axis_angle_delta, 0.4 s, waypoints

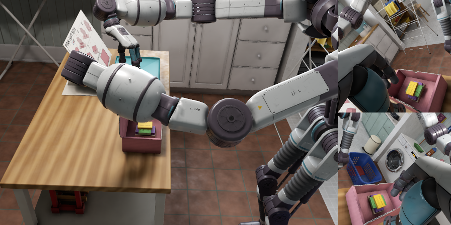R 758 -141 1084, -4 19 -98, -68 72 17, 44, tips 22 25 153, 30 90 155, 5 90 154. L 761 112 1084, -4 -20 -98, 67 72 -17, 44, tips 21 -26 153, 30 -90 155, 6 -90 154. Base. Camera 647 1052 1772, -4 -79 -61, -100 1 6

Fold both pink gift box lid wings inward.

right position: -0.2 0.1 -5.3; rotation: -0.31 0.20 -0.93 0.7; gripper: 4.4; thumb: 0.0 0.0 0.0; index: 0.0 0.0 -0.1; middle: 0.0 0.0 0.0
left position: -0.2 -0.1 -5.4; rotation: 0.56 0.66 0.50 0.3; gripper: 4.4; thumb: 0.0 0.0 0.0; index: 0.0 0.0 0.0; middle: 0.0 0.0 0.0
base: 0.0 0.0 0.0
